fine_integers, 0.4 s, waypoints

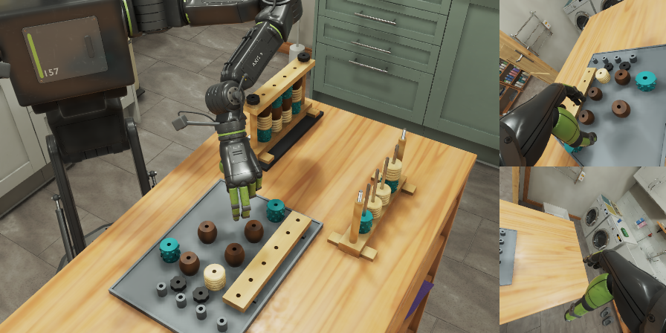R 580 -179 341, 0 0 -100, 100 0 0, 96, tips 15 -12 123, 21 106 124, 4 106 125, -13 107 122, -28 104 102. L 504 265 109, -1 0 -100, -100 6 1, 66, tips 15 -6 124, 24 -88 126, 6 -87 125, -10 -40 66, -21 -39 59. Base. Camera 1302 27 938, -71 24 -66, 34 94 -2
57970,-17947,34113,-22206,-22208,52,9600,1493,-1202,12307,2111,10563,12424,394,10632,12533,-1255,10667,12163,-2815,10435,10223,50423,26451,10895,21540,-22816,-55,6638,1479,-588,12426,2416,-8753,12583,641,-8699,12480,-962,-4026,6563,-2142,-3902,5916,0,0,0

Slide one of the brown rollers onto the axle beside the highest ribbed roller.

57961,-18002,34102,-22202,-22203,56,9600,1492,-1201,12307,2113,10562,12425,393,10631,12533,-1256,10666,12164,-2816,10434,10224,49914,19808,8322,21603,-22751,-41,6641,1485,-597,12428,2420,-8747,12585,638,-8717,12482,-964,-3981,6531,-2096,-3884,5860,3,0,0
